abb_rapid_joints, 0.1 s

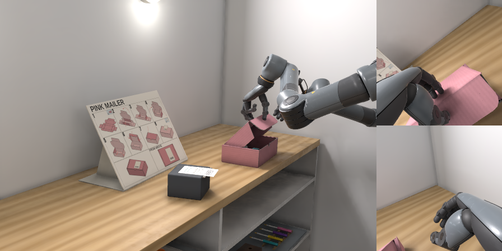R joints 7 36 -28 124 -9 -77 114, 580 -208 998, 57 38 -73, 55 -83 0, 18, tips 17 29 124, 25 64 125, 6 64 124, -14 64 121. L joints 56 25 -49 98 38 -99 67, 592 -7 1021, -21 -1 -98, -98 -6 21, 36, tips 17 -20 123, 26 -73 125, 6 -73 124, -13 -40 67. Torso joints 701. Base. Camera -142 1747 1406, 50 -84 -22, -85 -52 2
T_ROB_R: MoveAbsJ [6.6,35.7,-27.8,124.1,-8.9,-77.2,113.5], vmax, fine, tool0;
T_ROB_R: g_MoveTo 18.4;
T_ROB_R: Set_thumb [16.5,29.1,123.6];
T_ROB_R: Set_index [25.1,64.3,124.9];
T_ROB_R: Set_middle [5.6,63.8,124.5];
T_ROB_R: Set_ring [-14.1,63.9,120.7];
T_ROB_L: MoveAbsJ [56.2,24.9,-49.3,97.6,37.9,-99.1,67.3], vmax, fine, tool0;
T_ROB_L: g_MoveTo 36.1;
T_ROB_L: Set_thumb [16.7,-20.4,123.4];
T_ROB_L: Set_index [25.9,-73.0,125.0];
T_ROB_L: Set_middle [5.6,-73.0,124.3];
T_ROB_L: Set_ring [-13.1,-40.3,66.8];
Set_torso [701.3];
Set_base [0.0,0.0,0.0];

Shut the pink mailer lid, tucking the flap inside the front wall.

T_ROB_R: MoveAbsJ [7.0,35.7,-27.7,124.0,-8.6,-77.8,113.0], vmax, fine, tool0;
T_ROB_R: g_MoveTo 18.3;
T_ROB_R: Set_thumb [16.5,29.2,123.6];
T_ROB_R: Set_index [25.0,64.7,125.0];
T_ROB_R: Set_ring [-14.3,63.5,120.9];
T_ROB_L: MoveAbsJ [56.2,24.9,-49.3,97.6,37.9,-99.2,67.3], vmax, fine, tool0;
T_ROB_L: Set_thumb [16.7,-20.3,123.4];
T_ROB_L: Set_index [25.7,-72.3,124.9];
T_ROB_L: Set_middle [5.6,-72.9,124.3];
T_ROB_L: Set_ring [-13.3,-40.3,66.9];
